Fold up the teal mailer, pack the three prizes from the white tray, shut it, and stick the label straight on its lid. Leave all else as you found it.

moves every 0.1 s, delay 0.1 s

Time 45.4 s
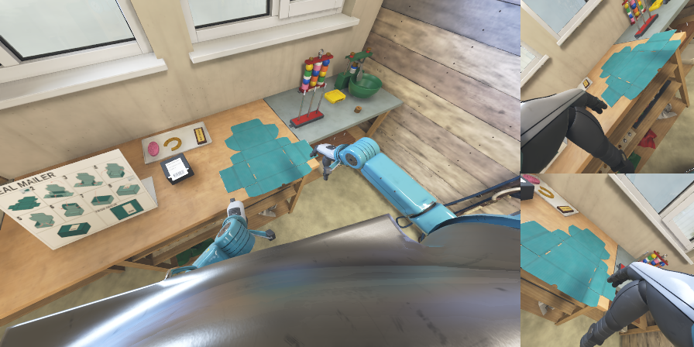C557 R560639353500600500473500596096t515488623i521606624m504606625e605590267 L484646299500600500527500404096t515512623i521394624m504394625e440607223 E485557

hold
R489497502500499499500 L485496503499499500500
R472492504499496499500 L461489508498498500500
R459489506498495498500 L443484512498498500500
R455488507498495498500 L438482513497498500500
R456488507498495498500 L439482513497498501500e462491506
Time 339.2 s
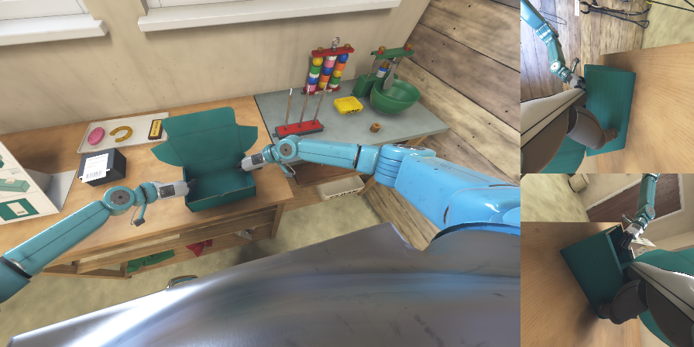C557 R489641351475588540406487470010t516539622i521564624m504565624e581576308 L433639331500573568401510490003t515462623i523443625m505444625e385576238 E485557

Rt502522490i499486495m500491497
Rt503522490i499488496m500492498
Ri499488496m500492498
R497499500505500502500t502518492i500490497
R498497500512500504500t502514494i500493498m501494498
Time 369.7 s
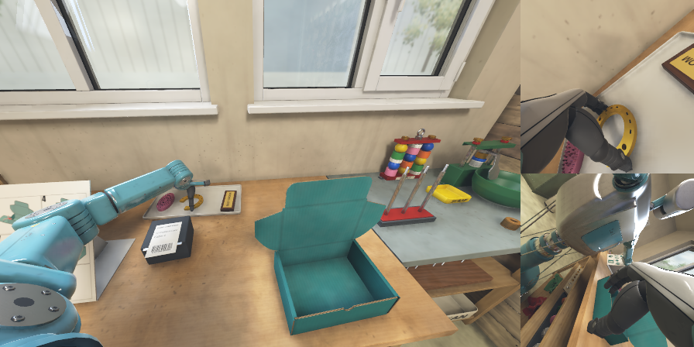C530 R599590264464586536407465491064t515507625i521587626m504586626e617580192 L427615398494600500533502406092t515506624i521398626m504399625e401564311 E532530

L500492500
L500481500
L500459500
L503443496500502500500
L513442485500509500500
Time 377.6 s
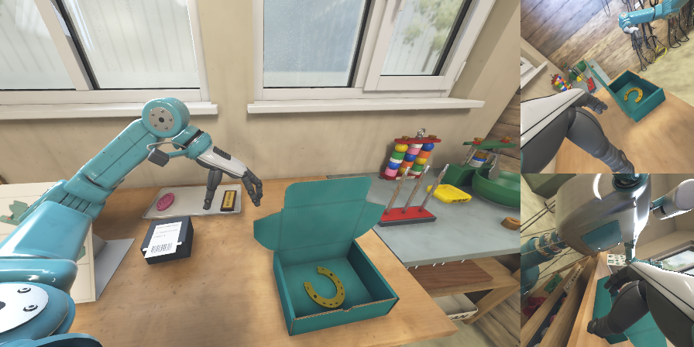C530 R599590264464586536407465491064t515507625i521587626m504586626e617580192 L483563332501600493401500484096t515512623i521396625m504394625e404555316 E532530

L479525554508502501500
L484528555509503501500
L488530555509504501500
L489530555509504501500
L489530555509504500500
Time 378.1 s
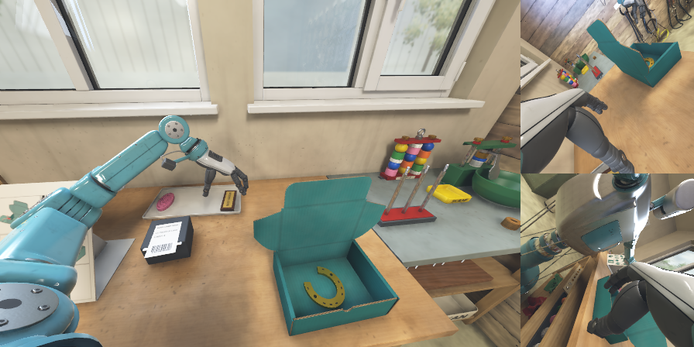C530 R599590264465586536407465491064t515507625i521587626m504586626e617580192 L474577361500600507401501490096t515512623i521396625m504394625e402559313 E532530

L489530555509504500500
L490531554508503501500
L491534552507503501500
L492539549505502500500
L494540544503501500500
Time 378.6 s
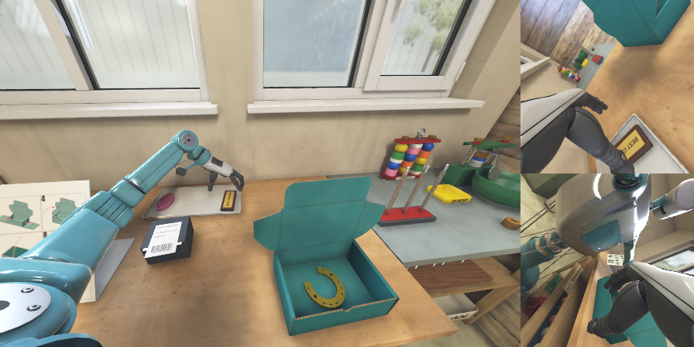C530 R599590264465586536407465491064t515507625i521587626m504586626e617580192 L467594389501598519400502496096t515512623i521396625m504394625e414565320 E532530

L498527527
L501510510
hold
hold
hold
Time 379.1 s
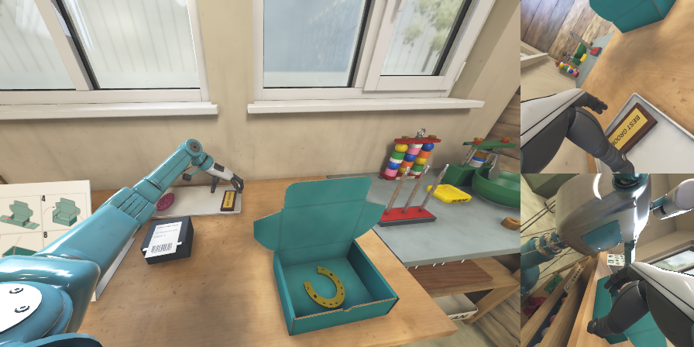C530 R599590264465586536407465491064t515507625i521587626m504586626e617580192 L466603399501598520400502497096t515512623i521396625m504394625e425566324 E532530

hold
hold
L501499500
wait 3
L501503501t500495501i500505500m500506500
L501506502500501500500t500489501i500511500m500511500
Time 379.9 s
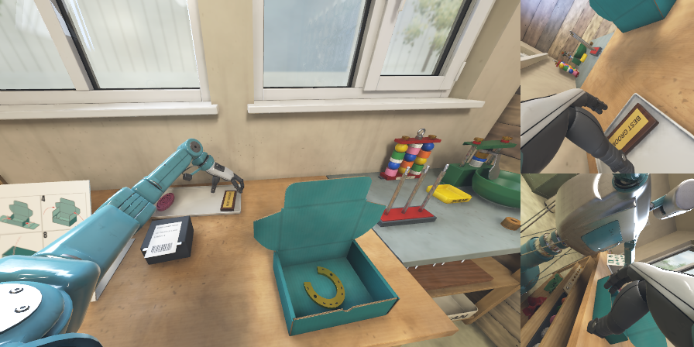C530 R599590264464586536407465491064t515507625i521587626m504586626e617580192 L466603399501598521400502497096t515512623i521396625m504394625e425566324 E532530

L502507502500502500500t500489501i500510500m500512500
L502507502t500488500i500506499m500511500
L501507501500501500500t500495500m500505500
L500507501500501500500t500498500m500501500
L500508501t500493501i500506500m500502500
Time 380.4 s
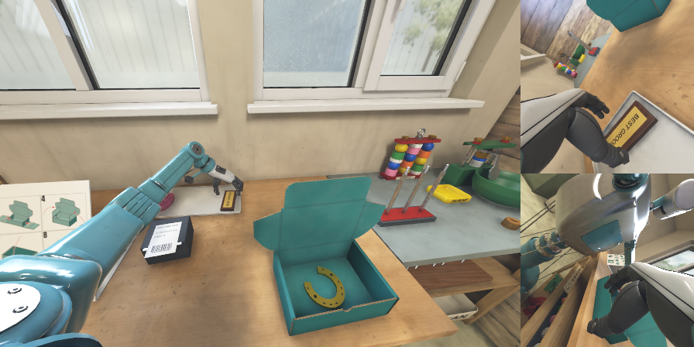C530 R599590264464586536407465491064t515507625i521587626m504586626e617580192 L467607400502598520400502499074t515498624i521408626m504409625e427566325 E532530

L501508501500501501500t500498500i500501500
L500508501t500496500i500501500m500502500
L500507500t500502500i500499500
L500507500
L500508500t500502500
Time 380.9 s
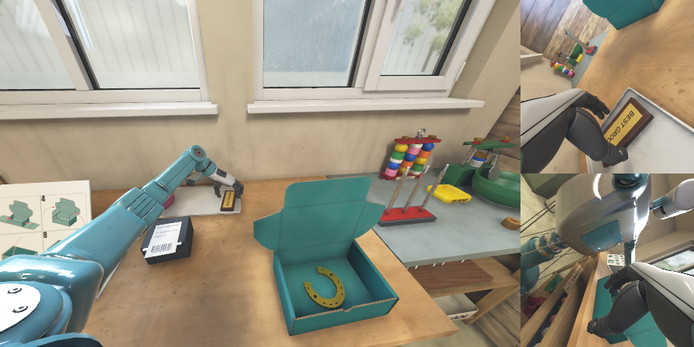C530 R599590264464586536407465491064t515507625i521587626m504586626e617580192 L467611400501598520400501500069t515495625i521410626m504410625e429567325 E532530

L500511500
L500513500
L500509500
hold
L500503500500500500500
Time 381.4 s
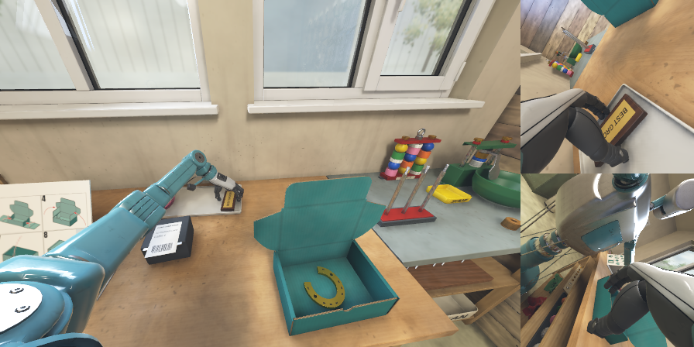C530 R599590264465586536407465491064t515507625i521587626m504586626e617580192 L467615400502598521400502500069t515496625i521411626m504412625e430568325 E532530

Lm500498500
hold
Lt500496500i501504500m500505500
hold
Lt500495500
Lt500495500i500504500m500505500
Li500505500m500505500
Lt501495500m500505500
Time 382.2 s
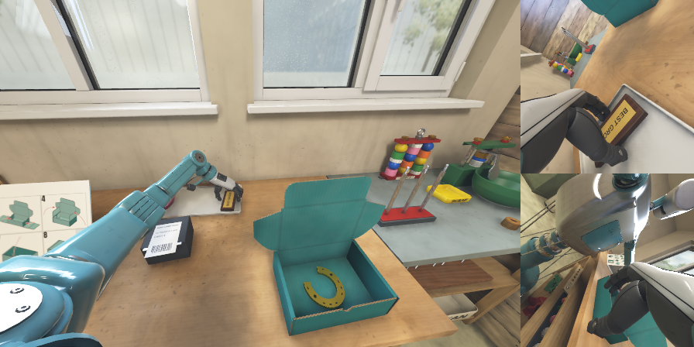C530 R599590264464586536407465491064t515507625i521587626m504586626e617580192 L467615400502598521400502500064t514494624i521413625m504417625e429568325 E532530

Lt501495500i500505500m500505500
Lt501495500i500505500m500505500
Lt501495500i500505500m500505500
Lt501500500i500505500m501500500
Li500505500m500499500
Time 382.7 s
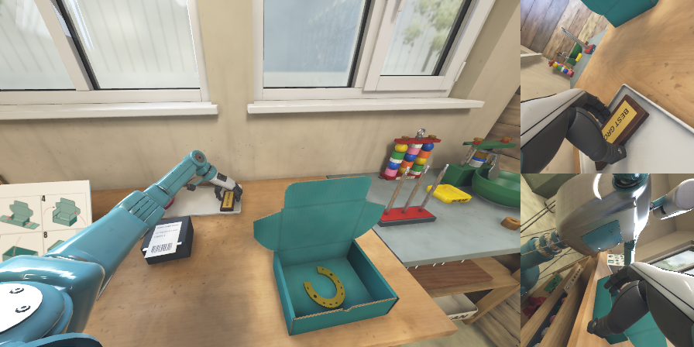C530 R599590264464586536407465491064t515507625i521587626m504586626e617580192 L467615400502598521400502500056t514491624i521416625m504423625e429568325 E532530

Li500505500
Lt501499500i500505500
Li500505500
hold
Li500505500
hold
Li500505500
L499503500i501505500
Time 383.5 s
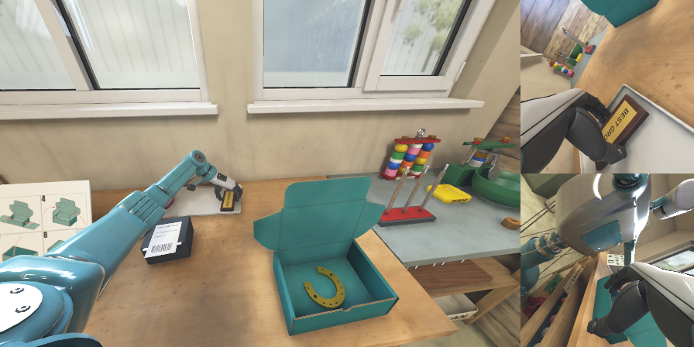C530 R599590264464586536407465491064t515507625i521587626m504586626e617580192 L467615400502598521400502500054t515491624i521422626m504422626e429568325 E532530

hold
Li501505500
Li500505500
Lt500497500i500501500m500501500
Lt501488500i500507499m500504499
Lt501478497i500513497m500507498
Lt502472495i500518496m500509497
hold
Lt502472495i500519496m501510498
hold
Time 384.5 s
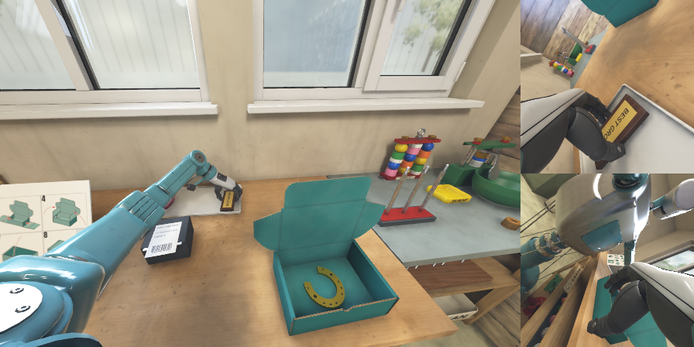C530 R599590264464586536407465491064t515507625i521587626m504586626e617580192 L467615400502598521400502500049t515488624i521424625m504424625e429568325 E532530

hold
L500502500
L500499500
L499495499
L499489499
L500474500
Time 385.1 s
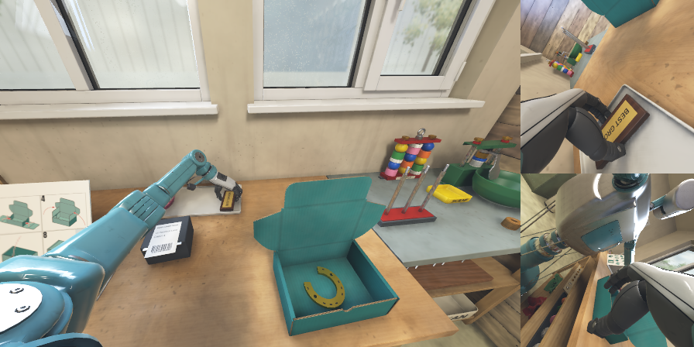C530 R599590264464586536407465491064t515507625i521587626m504586626e617580192 L467614400502598520400502500049t515488624i522424625m505424625e429568324 E532530

L501453500
L501442492
L503443479499499500500
L505452465498497500500e470494490
L508462454497497500500e465497485
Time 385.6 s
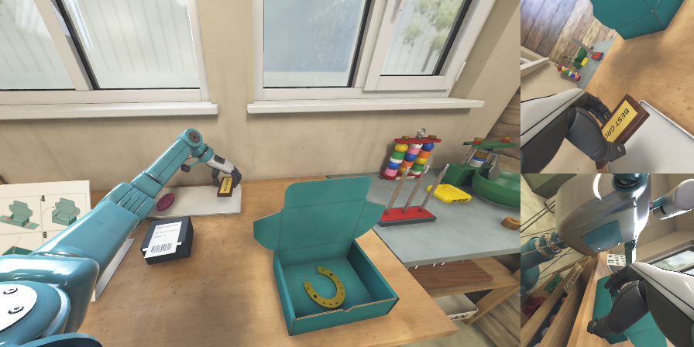C530 R599590264464586536407465491064t515507625i521587626m504586626e617580192 L468591396501598520400501499049t515488624i522424625m505424625e424563325 E532530

L509468446496497499500e465497483
L510471444496496499500t503472495e469494484
L510470444496496499500e473490485
L510470444496497499500e478487488
L509470445495497499500
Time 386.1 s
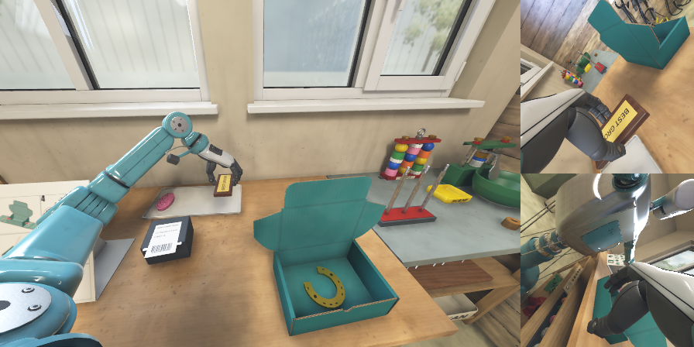C530 R599590264464586536407465491064t515507625i521587626m504586626e617580192 L472574369500599516400501492049t515488624i522424625m505424625e407560316 E532530

L509470445495496499500
L507476457
L504488478498499499500
L502497494
L501500500499500500500
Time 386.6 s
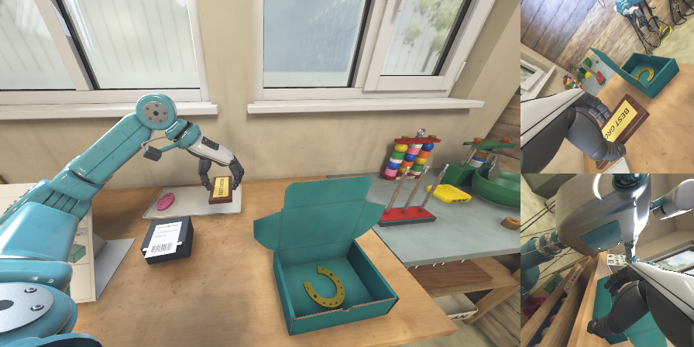C530 R599590264464586536407465491064t515507625i521587626m504586626e617580192 L476561347500599511401502487049t515488624i522424625m505424625e400553313 E532530

hold
hold
L512494479495500499500
L524489458491500499500
L531486447490500500500
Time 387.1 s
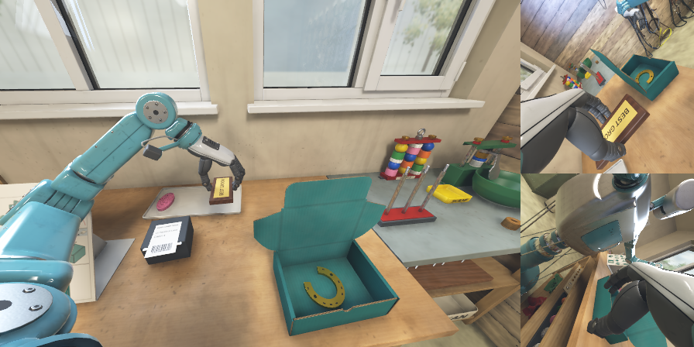C530 R599590264465586536407465491064t515507625i521587626m504586626e617580191 L478560343501600508401502487049t515488624i522424625m505424625e402554314 E532530

L531486447490501500500
L530486448490501499500
L531487448490500499500
L535495452493501499500
L541506460496502500500t504472495m499510498
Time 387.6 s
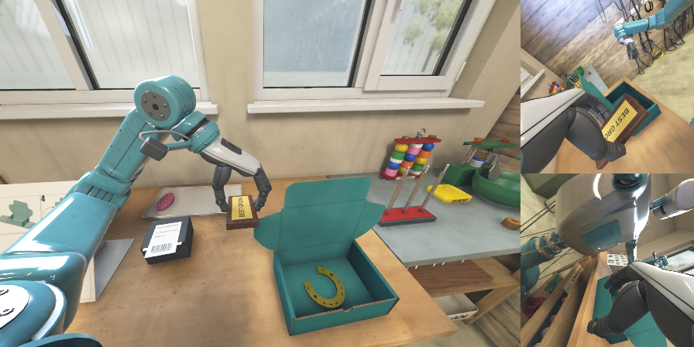C530 R599590264465586536407465491064t515507625i521587626m504586626e617580192 L494553315501600491401500487049t515488624i522424625m505424625e417554324 E532530

L545522474502504500500
L547534487507505500500
L548541495509505500500
L548543499510503500500
L547543506512499500500
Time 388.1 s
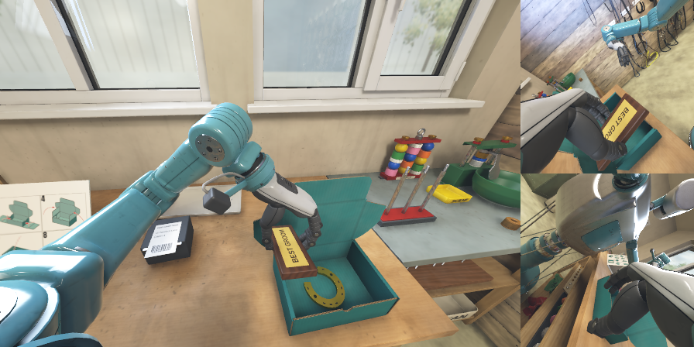C530 R599590264465587536407465491064t515507625i521587626m504586626e617580192 L517565303499600496400499494049t517488624i522424625m504425625e440559330 E532530

L546542512513496499500t501471495m501509498
L546541516513494499500
L543540517512494499500
L528535514509496499500t500472494
L512529510504498499500
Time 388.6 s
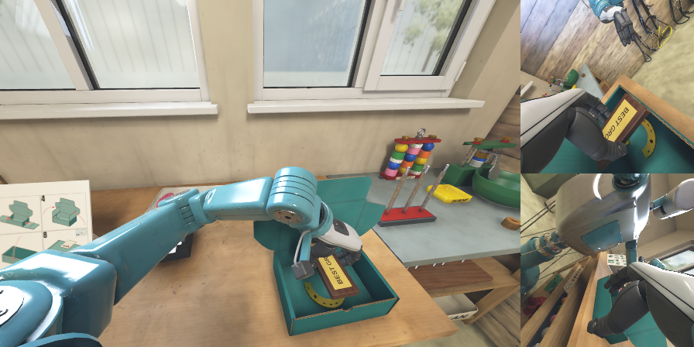C530 R599590264465587536407465491064t515507625i521587626m504586626e617580192 L541587309498599517401500488049t517488625i522424625m505425626e458568327 E532530

L502526507
L500527504
L500529501
L500530501
L499528501
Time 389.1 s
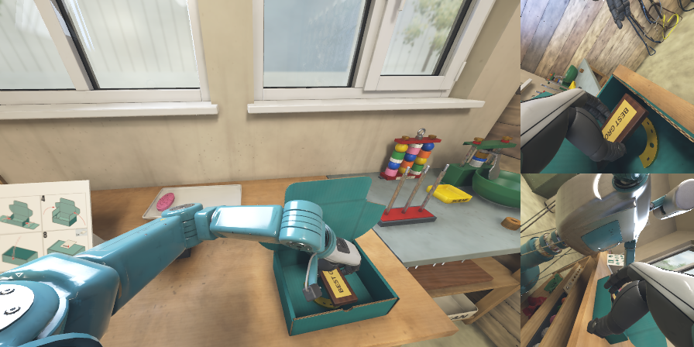C530 R599590264464586536407465491064t515507625i521587626m504586626e617580192 L544601312499598520401502486049t516488624i522424625m505424626e456576324 E532530

L499524500
L500517499
L500511500
hold
L500501500
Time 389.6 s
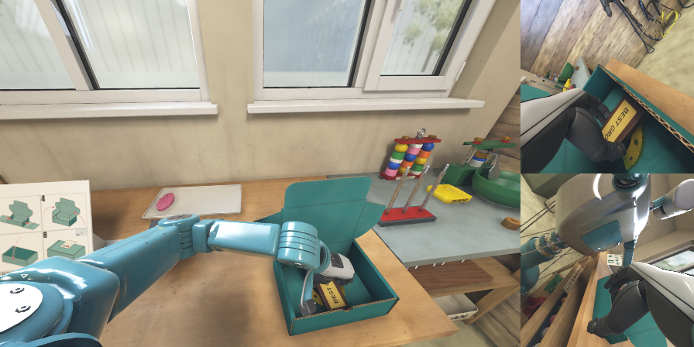C530 R599590264464586536407465491064t515507625i521587626m504586626e617580192 L544612312499598520401502486049t516488624i522424625m505424626e453581321 E532530

hold
hold
L500500500t500486499i499509499m500505499
Lt500501500i500501500m500501500
Li500499500m500499500
Lt500501500i500498500m500498500
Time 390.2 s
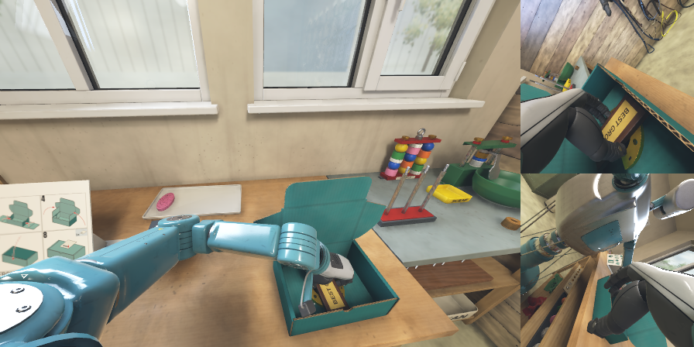C530 R599590264464586536407465491064t515507625i521587626m504586626e617580192 L544613312499598520401502486050t516489624i522424625m505424626e453581321 E532530

Lt500501500i500497500m500497500
L500500500t500502500i500497500m500497500
Lt500506500i500492500m500490500
Lt499510500i500487500m500486500
Lt499507500i500488500m500487499
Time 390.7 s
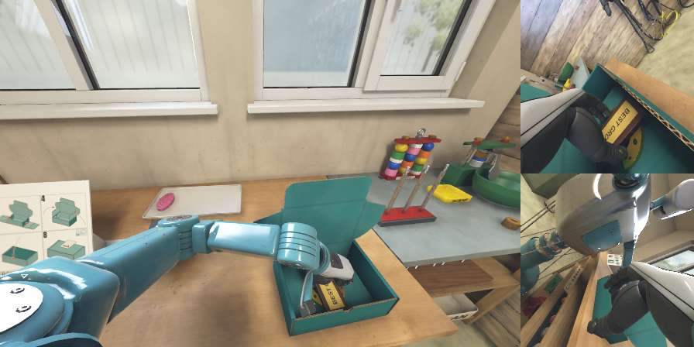C530 R599590264464586536407465491064t515507625i521587626m504586626e617580192 L544613312499598520401502486062t516495624i522417625m505417626e453581321 E532530

hold
Li499497500
hold
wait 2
L500497500
L500491500
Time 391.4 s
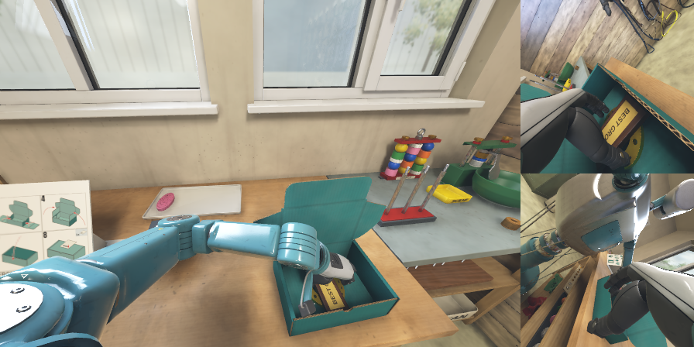C530 R599590264464586536407465491064t515507625i521587626m504586626e617580192 L544613312499598520401502486078t515500624i521407625m504406625e453581321 E532530

L500476499
L500455498e512478511
L493443494e511471514
L482442491498500500500
L469448491495500500500
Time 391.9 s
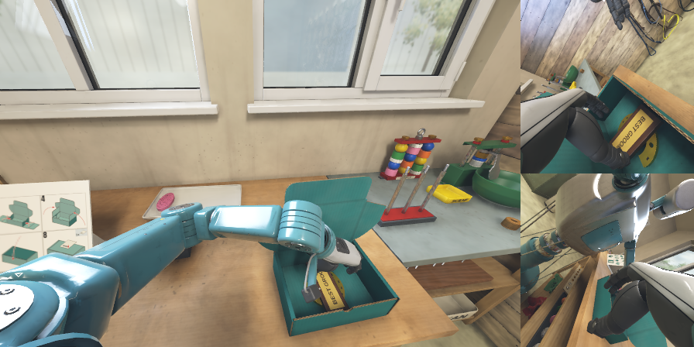C530 R599590264464586536407465491064t515507625i521587626m504586626e617580192 L543596311499598520401502486078t515500624i521407625m504406625e457573325 E532530

L458453495491500500500
L451458498488500500500
L448460500486499499500
L448460500486499499500
L448460500486500499500
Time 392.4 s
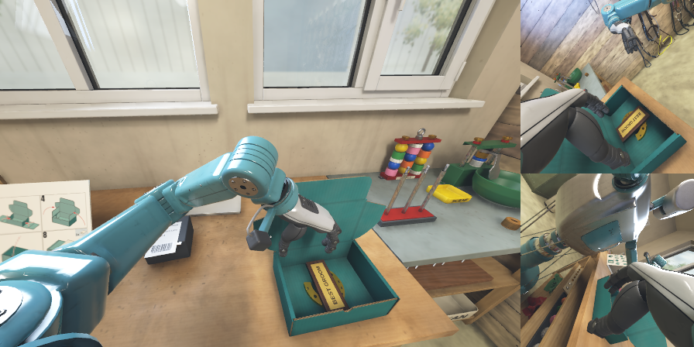C530 R599590264464586536407465491064t515507625i521587626m504586626e617580192 L522572307501600505401502486078t515500624i521407625m504406625e443562329 E532530

L448466506487497500500
L449475518490492500500
L453489532495486501500
L461505545500481502500
L467515552504479503500
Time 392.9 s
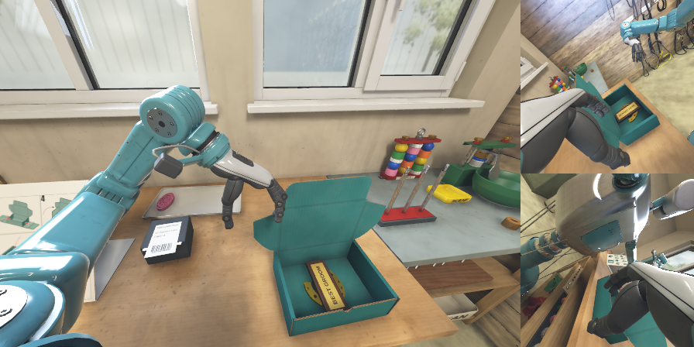C530 R599590264464586536407465491064t515507625i521587626m504586626e617580192 L496557313504599487403500475078t515500624i521407625m504406625e416555323 E532530

L470518554506478504500
L470519554506477504500
L469520553506475503500
L467520551506472502500
L464521548505468500500
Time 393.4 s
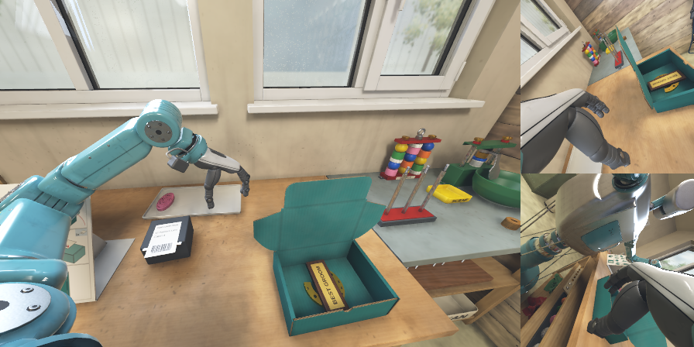C530 R599590264464586536407465491064t515507625i521587626m504586626e617580192 L479566341502600496421499438078t515500624i521407625m504406625e397550310 E532530

L462521545503464499500
L460521543503462498500
L460521542503462497500
L460522541502462497500
L461522541502462497500
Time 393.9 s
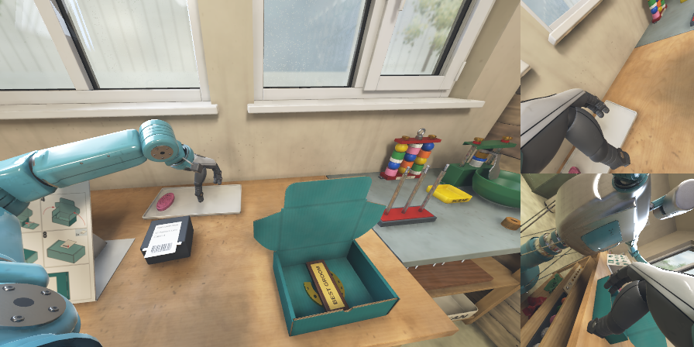C530 R599590264464586536407465491064t515507625i521587626m504586626e617580192 L459576364503600503473504404078t515500624i521407625m504406625e389538301 E532530

L461522541502461497500
L461521538502461498500
L461520534502461498500e516530515
L461516528502461498500
L460511519502461498500
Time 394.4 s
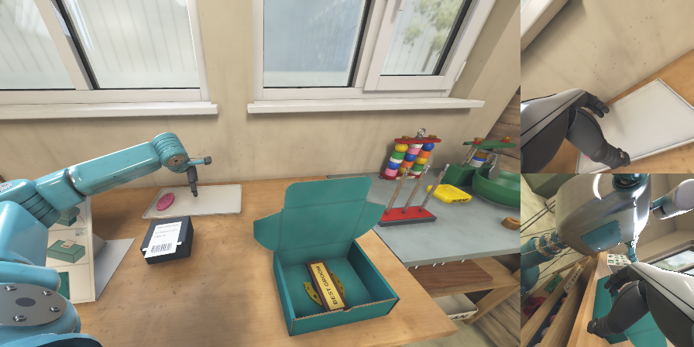C530 R599590264465586536407465491064t515507625i521587626m504586626e617580192 L439587384505600508540506409078t515500624i521407625m504406625e393550307 E532530

L460508511501462498500
L460506506501462499500
L461507505501461499500
L461510505500461498500
L462518508500463498500
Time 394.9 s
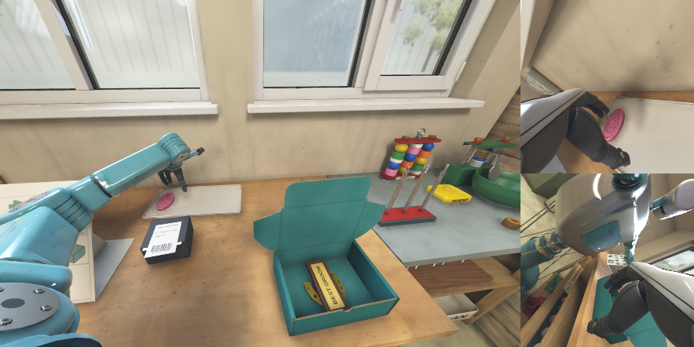C530 R599590264465586536407465491064t515507625i521587626m504586626e617580192 L417591391501599512589504455078t515500624i521407625m504406625e401558312 E532530

L464529513500465498500
L471532514500471499500
L486520508500484500500
L497506503
hold
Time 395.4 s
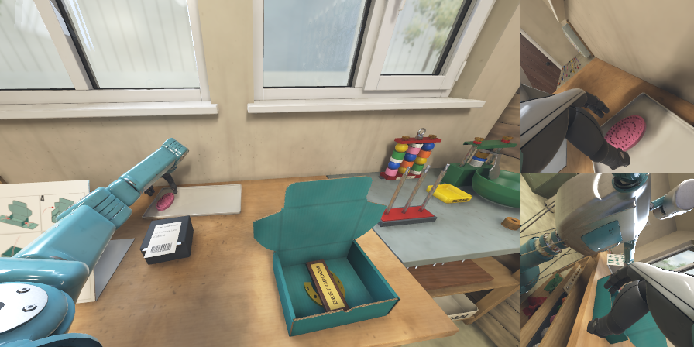C530 R599590264465586536407465491064t515507625i521587626m504586626e617580191 L401602395499599511600501507078t515500624i521407625m504406625e414563320 E532530

hold
hold
L501501500
L500504501500501500500t500498500m500501500
L498511503500503500500t500494500i500503500m500502500
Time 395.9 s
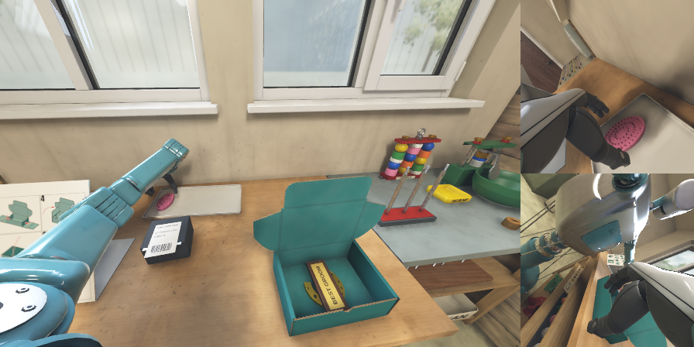C530 R599590264464586536407465491064t515507625i521587626m504586626e617580192 L401602396498599512600501507078t515500624i521407625m504406625e414563320 E532530

L496518505500505500500t500498500i501500500m500501500
L497522504i500501500m500501500
L499522502
L500519500
L500514500
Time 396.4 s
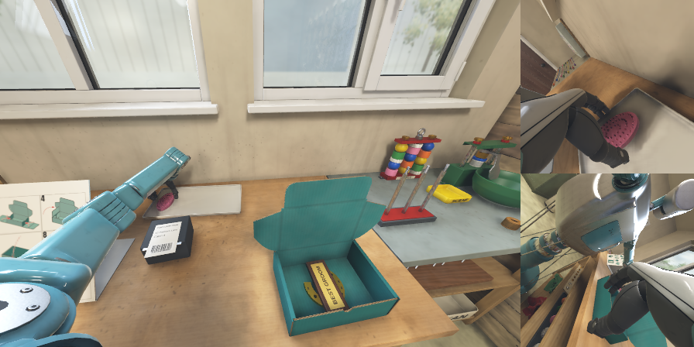C530 R599590264464586536407465491064t515507625i521587626m504586626e617580192 L400611398499599512600501502074t515497624i521408626m504408625e415566320 E532530

L500507500
hold
L500502500500501500500
Lm499501501
Lt500498500i500501500m499502501
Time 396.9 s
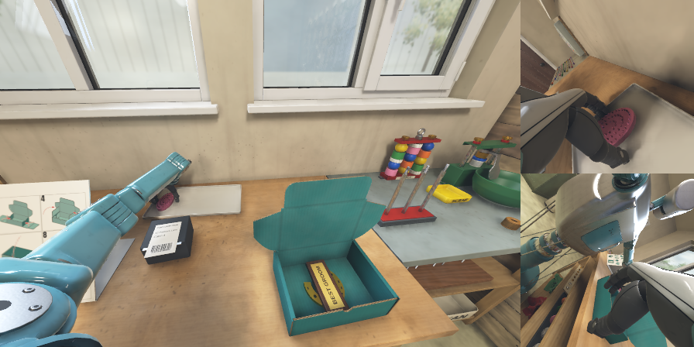C530 R599590264464586536407465491064t515507625i521587626m504586626e617580192 L400614398498599512600502502074t515498624i521408625m505408625e415567319 E532530

Lt500495500i500504500m500505501
Lt500495500
Lt500495500i500505500m500505500
L501502500t500495500i500505500m500505500
Lt500495500m500505500
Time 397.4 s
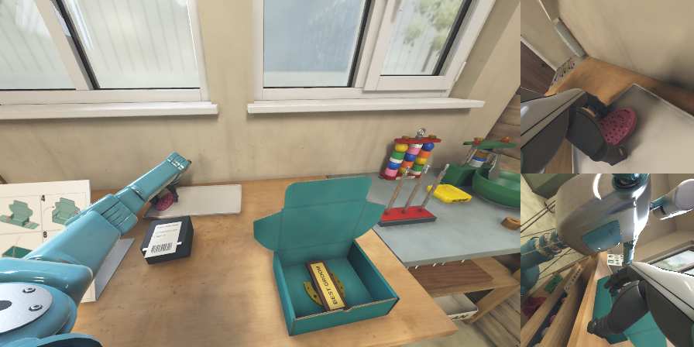C530 R599590264464586536407465491064t515507625i521587626m504586626e617580192 L399614398498599512600502501065t515492624i521413625m504411625e415567319 E532530

Li500505500m500505500
Lt500496500i500505500m500505500
Lt500496500i500505500m500505500
Lt500496500i500505500m500505500
Lt500501500i500499500m500505500
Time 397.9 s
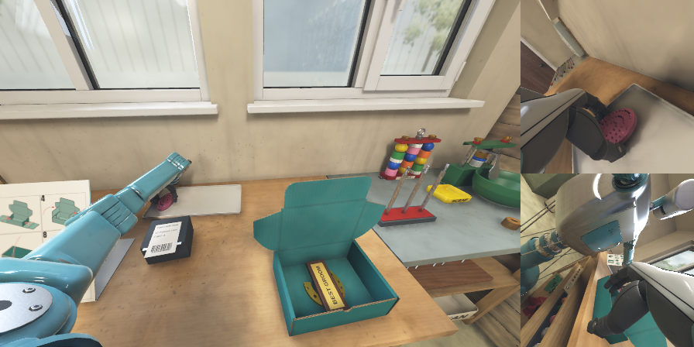C530 R599590264464586536407465491064t515507625i521587626m504586626e617580192 L400614398498599512600502501056t515488624i521419626m504416625e415567319 E532530

Li500499500
Lm500505501
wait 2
Lt500496500i500502500m500501500
Lt501487499i500507499m500503499
Lt501480498i500512499m500506499
Lt501479497i500513499m500508499
Lt501478496i500515498m500510498
hold
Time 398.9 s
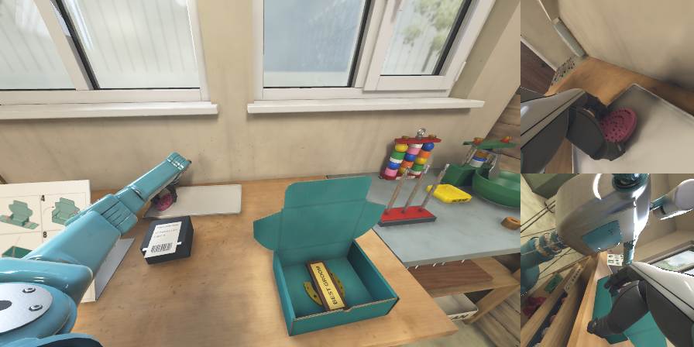C530 R599590264464586536407465491064t515507625i521587626m504586626e617580192 L399614398498599512600502501051t515486624i521420625m505419625e415567319 E532530

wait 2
L501500500
L501497500
L500492500
L499485500
L500468500
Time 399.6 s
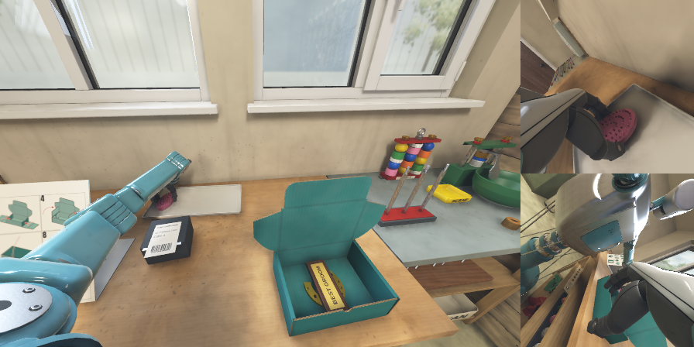C530 R599590264464586536407465491064t515507625i521587626m504586626e617580191 L400613397498599512600502501051t515486624i522421625m505420625e415567319 E532530

L502449500500501500500e493479503
L513447497501511501500
L526458494501523501500
L536475491500531501500
L541488490500535501500
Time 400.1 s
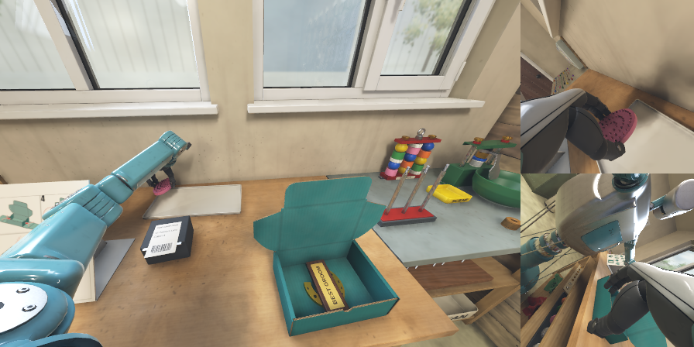C530 R599590264464586536407465491064t515507625i521587626m504586626e617580192 L405592396499599514599503486051t515486624i522421625m505420625e408560318 E532530

L544496490501538502500
L544498490501538501500
L544496487500538501500
L544494484500538501500
L542490478500538501500
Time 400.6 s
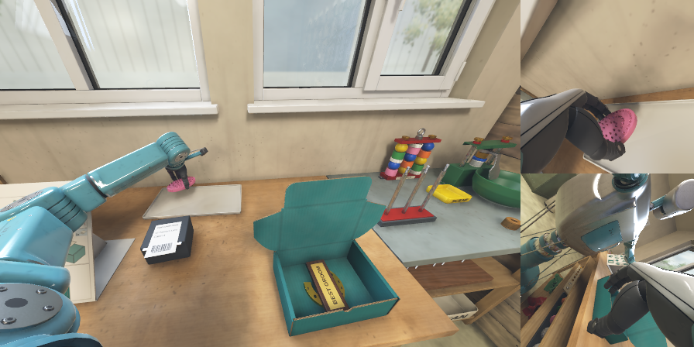C530 R599590264464586536407465491064t515507625i521587626m504586626e617580192 L427588391505599513569506428051t515486624i522421625m505420625e397555310 E532530

L540485470499538500500
L540482464498538500500
L540480461497538500500
L539480459497538500500e491468485
L539479459498538500500
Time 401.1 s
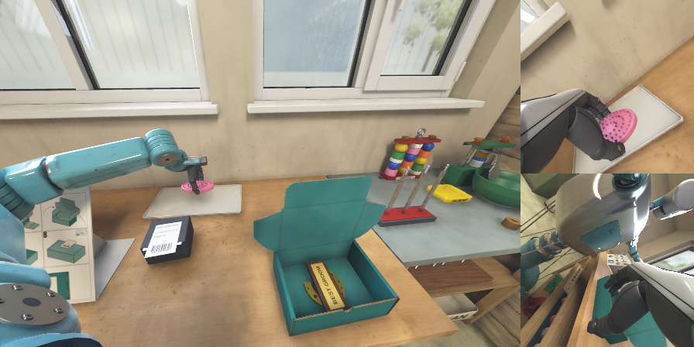C530 R599590264464586536407465491064t515507625i521587626m504586626e617580192 L449580375509599506509505401051t515486624i522421625m505420625e389538302 E532530

L539478460498538500500
L539478460497538501500
L540479460497538501500
L539480461498538500500
L527485473499527500500
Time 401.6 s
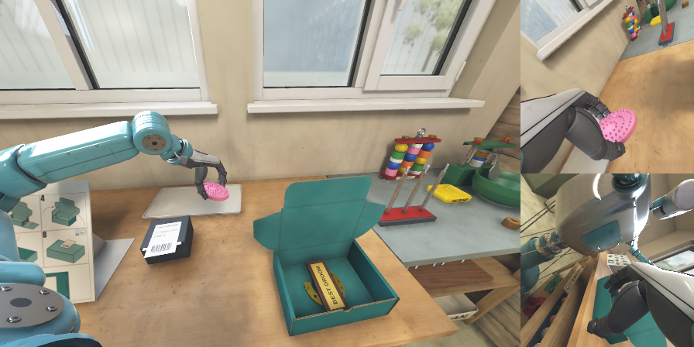C530 R599590264465586536407465491064t515507625i521587626m504586626e617580192 L469570353507600496444501417051t515486624i522421625m505420625e389538302 E532530

L512493488
L503498498
L501499500499500499500
hold
L500500501
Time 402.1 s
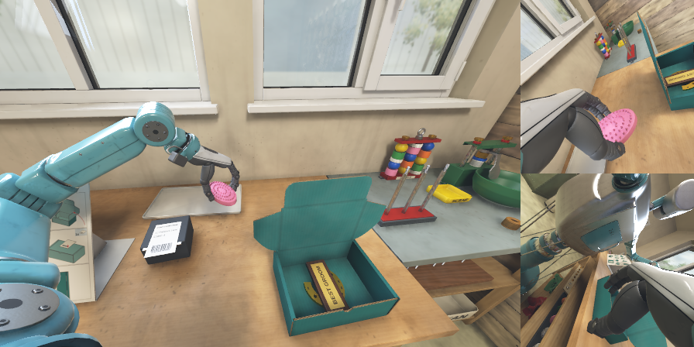C530 R599590264465586536407465491064t515507625i521587626m504586626e617580192 L476566346506600494426500432051t515486624i522421625m504420625e393547307 E532530

hold
hold
hold
Lt502478497i499514498m500509499
hold
L500501500
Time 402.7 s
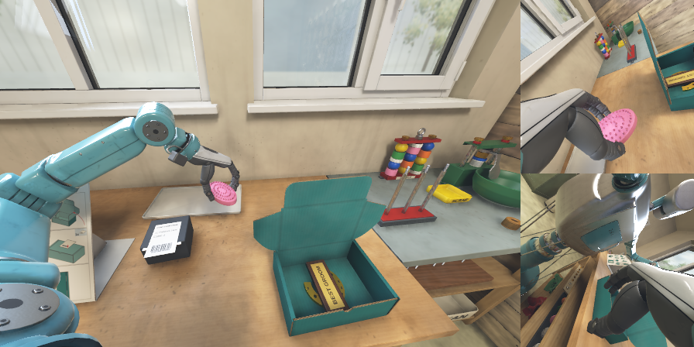C530 R599590264464586536407465491064t515507625i521587626m504586626e617580192 L476566346506600493426500432051t515487624i521421625m504420625e393547307 E532530

hold
hold
hold
L512492479499509500500
L525484458497518499500
L531481449497522498500
